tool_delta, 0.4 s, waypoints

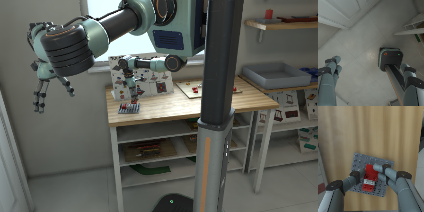R -157 653 1471, 15 99 1, 27 -3 -96, 21, tips 0 -21 146, 12 13 145, -12 22 147. L -371 382 854, 0 100 0, 47 0 88, 126, tips 0 75 145, 12 -74 147, -12 -74 147. Base. Camera 717, 0 43 90, 100 1 0

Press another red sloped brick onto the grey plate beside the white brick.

R498503520498505499485t500507498i500500500m500488496 L500500500500500500500 B500500500
